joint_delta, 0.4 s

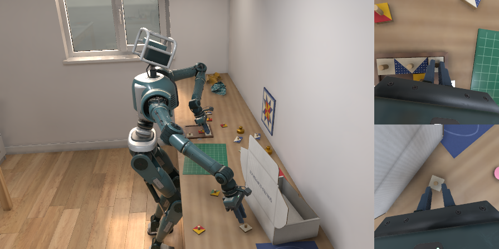R joints 92 81 -123 45 -62 46 -13, 396 -769 55, 35 -20 -92, -49 -87 1, 25. L joints 95 29 -126 132 -137 67 105, 351 88 33, 39 -10 -92, -23 -97 0, 11. Torso joints 399. Base. Camera 126 -1837 1026, 4 90 -44, 100 -6 -3

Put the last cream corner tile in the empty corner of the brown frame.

R403438518409612483437500 L503501502504503502500516 B500500500
